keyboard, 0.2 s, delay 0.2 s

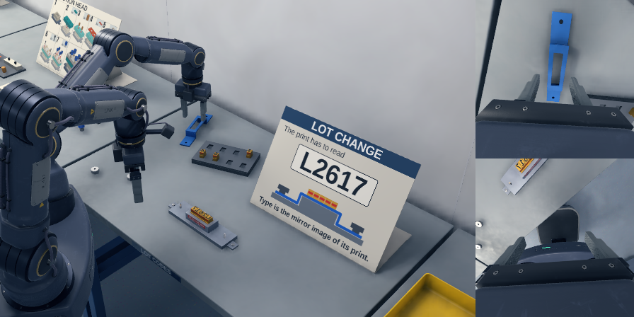R -245 921 1178, 0 100 0, 21 0 -98, 110. L -144 1085 1757, 0 100 0, 94 0 -34, 55. Base. Camera 1150, 0 58 81, 100 0 0

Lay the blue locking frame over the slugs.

L> d1 f12
